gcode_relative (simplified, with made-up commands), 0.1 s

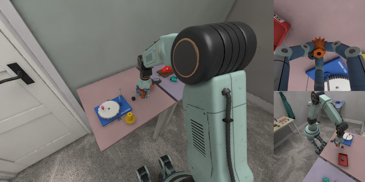R 475 -45 83, 1 0 -100, -62 78 -1, 20, tips 0 -19 146, 16 10 146, -15 8 145. Base. Head -23 47. Camera 57 179 616, 63 -26 -73, -39 -92 0

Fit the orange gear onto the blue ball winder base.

G91 G1 X2.2 Y16.5 Z13.8 A0.0 B-0.1 C-2.6 S5.8
